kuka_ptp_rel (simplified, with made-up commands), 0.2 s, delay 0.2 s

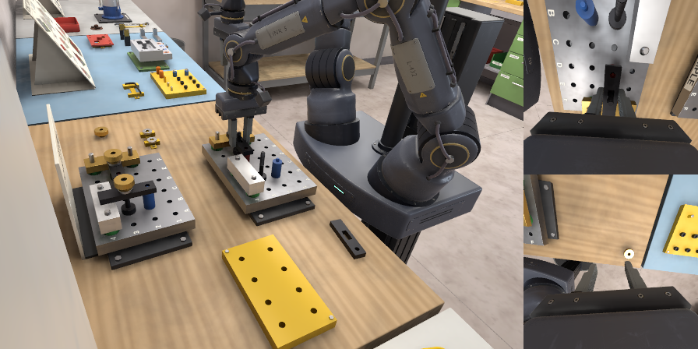R joints -20 -12 -38 116 -28 70 -21, 285 -382 171, 0 0 -100, 22 -98 0, 51. L joints -39 47 10 91 -24 59 152, 380 -107 85, 0 0 -100, 100 0 0, 25. Torso joints 529. Base. Camera 733 600 540, -42 -70 -57, -88 46 8

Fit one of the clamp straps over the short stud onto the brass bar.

R: PTP_REL {A1 0.00, A2 0.10, A3 -0.08, A4 -0.06, A5 0.06, A6 -0.05, A7 -0.09}
L: PTP_REL {A1 0.01, A2 0.14, A3 -0.04, A4 -0.11, A5 -0.02, A6 0.03, A7 -0.03}
L: GRIP(40.8)
